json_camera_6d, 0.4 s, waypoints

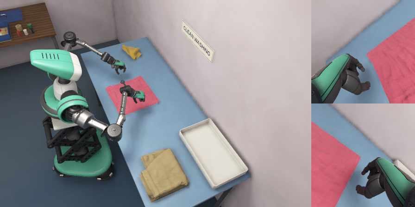R -125 -20 1820, -2 63 78, 88 -36 31, 20, tips 15 22 124, 15 72 126, 7 44 74, -10 40 66, -21 39 60. L -294 -268 2019, -1 63 78, -88 37 -31, 20, tips 15 -23 124, 15 -71 126, 7 -44 74, -10 -40 66, -21 -39 60. Base. Camera 2320, 2 -63 -77
{"right": {"position": [-0.125, -0.020, 1.820], "rotation": [-0.470, -0.690, 0.550, 0.882, -0.356, 0.307], "gripper": 0.020, "thumb": [0.015, 0.022, 0.124], "index": [0.015, 0.072, 0.126], "middle": [0.007, 0.044, 0.074], "ring": [-0.010, 0.040, 0.066], "little": [-0.021, 0.039, 0.060]}, "left": {"position": [-0.294, -0.268, 2.019], "rotation": [0.480, 0.683, -0.551, -0.877, 0.368, -0.308], "gripper": 0.020, "thumb": [0.015, -0.023, 0.124], "index": [0.015, -0.071, 0.126], "middle": [0.007, -0.044, 0.074], "ring": [-0.010, -0.040, 0.066], "little": [-0.021, -0.039, 0.060]}, "base": [0.000, 0.000, 0.000]}

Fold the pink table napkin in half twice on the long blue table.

{"right": {"position": [-0.119, 0.010, 1.892], "rotation": [-0.478, -0.682, 0.553, 0.878, -0.365, 0.310], "gripper": 0.020, "thumb": [0.015, 0.022, 0.125], "index": [0.015, 0.072, 0.126], "middle": [0.007, 0.044, 0.074], "ring": [-0.010, 0.040, 0.066], "little": [-0.021, 0.040, 0.059]}, "left": {"position": [-0.280, -0.212, 2.068], "rotation": [0.480, 0.683, -0.551, -0.877, 0.365, -0.312], "gripper": 0.020, "thumb": [0.015, -0.023, 0.124], "index": [0.015, -0.071, 0.125], "middle": [0.007, -0.044, 0.074], "ring": [-0.010, -0.040, 0.066], "little": [-0.021, -0.039, 0.060]}, "base": [0.000, 0.000, 0.000]}
